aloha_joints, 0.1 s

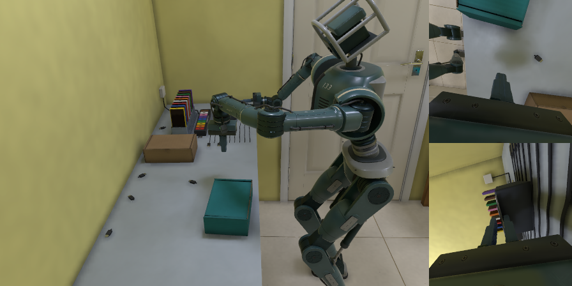R joints 30 85 -79 82 84 48 -84, 479 -566 77, 100 3 -3, -3 1 -100, 16. L joints 97 23 -98 81 97 -85 -37, 522 91 152, 0 -1 -100, 100 -7 0, 0. Torso joints 373. Base. Camera 383 1368 874, 12 -87 -48, -99 -10 -7
[1.690, 0.402, -1.711, 1.405, 1.698, -1.489, -0.649, 0.00, 0.515, 1.484, -1.372, 1.435, 1.471, 0.835, -1.466, 0.14, 0.373, 0.000, 0.000, 0.000]

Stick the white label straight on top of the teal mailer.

[1.690, 0.402, -1.711, 1.406, 1.698, -1.489, -0.648, 0.01, 0.515, 1.484, -1.372, 1.435, 1.471, 0.834, -1.466, 0.10, 0.373, 0.000, 0.000, 0.000]
